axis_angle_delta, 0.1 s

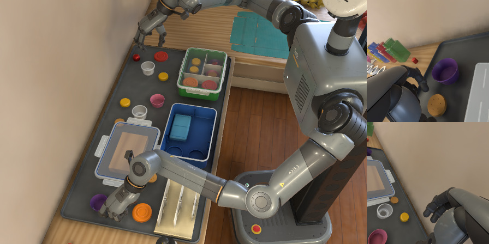R 581 -272 263, 0 0 -100, 97 26 0, 45, tips 17 16 124, 26 77 125, 6 77 125, -13 40 67. L 710 252 18, 0 0 -100, -82 -57 0, 29, tips 17 -15 108, 27 -78 109, 6 -44 75, -13 -40 67. Camera 549 785 1126, -5 -63 -78, -100 7 0

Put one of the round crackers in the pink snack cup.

right position: 0.0 0.0 0.0; thumb: 0.0 0.0 0.0; index: 0.0 0.0 0.0; ring: 0.0 0.0 0.0
left position: 0.2 -0.5 -1.5; gripper: 2.9; thumb: 0.0 0.0 0.0; index: 0.1 0.0 -0.1; middle: 0.0 0.0 0.0; ring: 0.0 0.0 0.0
